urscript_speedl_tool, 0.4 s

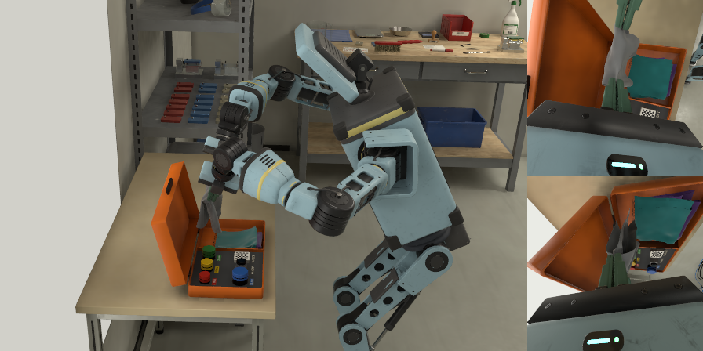R -131 867 1860, -28 84 -46, 95 31 -1, 1. L -125 868 1751, -27 84 47, 95 31 -1, 2. Base. Camera 1052, 1 41 91, 100 -3 0

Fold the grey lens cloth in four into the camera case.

speedl(in_tool([0.021, 0.005, 0.038, 0.00, 0.00, 0.00]), a=5) # right
rq_move(255) # right
speedl(in_tool([-0.019, 0.004, 0.040, 0.00, 0.00, 0.00]), a=5) # left
rq_move(255) # left
set_base([0.000, 0.000, 0.000])
